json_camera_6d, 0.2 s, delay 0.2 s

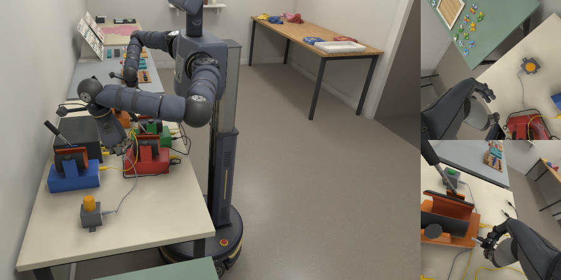R -440 -193 1757, -17 91 37, 10 -36 93, 10, tips 15 34 124, 24 58 126, 6 59 124, -10 42 56, -22 41 51. L -323 13 1070, -1 29 96, -37 -89 26, 29, tips 15 -25 124, 23 -68 126, 6 -69 125, -10 -40 66, -22 -39 59. Base. Camera 1711, 4 -85 -52
{"right": {"position": [-0.440, -0.193, 1.757], "rotation": [-0.980, -0.196, 0.033, 0.102, -0.355, 0.929], "gripper": 0.010, "thumb": [0.015, 0.034, 0.124], "index": [0.024, 0.058, 0.126], "middle": [0.006, 0.059, 0.124], "ring": [-0.010, 0.042, 0.056], "little": [-0.022, 0.041, 0.051]}, "left": {"position": [-0.323, 0.013, 1.070], "rotation": [-0.931, 0.347, -0.112, -0.365, -0.893, 0.263], "gripper": 0.029, "thumb": [0.015, -0.025, 0.124], "index": [0.023, -0.068, 0.126], "middle": [0.006, -0.069, 0.125], "ring": [-0.010, -0.040, 0.066], "little": [-0.022, -0.039, 0.059]}, "base": [0.000, 0.000, 0.000]}

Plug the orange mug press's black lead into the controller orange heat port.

{"right": {"position": [-0.475, -0.173, 1.695], "rotation": [-0.948, -0.013, -0.318, -0.301, -0.286, 0.909], "gripper": 0.000, "thumb": [0.018, 0.054, 0.116], "index": [0.022, 0.047, 0.121], "middle": [0.005, 0.051, 0.121], "ring": [-0.010, 0.042, 0.056], "little": [-0.021, 0.041, 0.052]}, "left": {"position": [-0.323, 0.013, 1.070], "rotation": [-0.930, 0.349, -0.114, -0.366, -0.893, 0.262], "gripper": 0.029, "thumb": [0.014, -0.024, 0.124], "index": [0.023, -0.069, 0.126], "middle": [0.006, -0.069, 0.125], "ring": [-0.010, -0.040, 0.066], "little": [-0.021, -0.039, 0.058]}, "base": [0.000, 0.000, 0.000]}
